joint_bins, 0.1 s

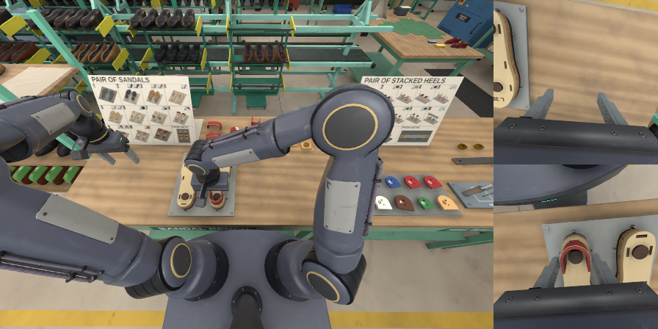R joints -41 42 20 103 -29 58 78, 287 113 72, 0 0 -100, 0 100 0, 56. L joints 10 9 -18 94 -16 68 -21, 382 439 147, 0 0 -100, -5 100 0, 76. Torso joints 505. Base. Head 0 56. Camera 43 2 627, 56 0 -83, 0 -100 0

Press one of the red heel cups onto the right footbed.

128 128 128 128 128 128 128 144 128 128 128 128 128 128 128 175 128 128 128 128 128 128
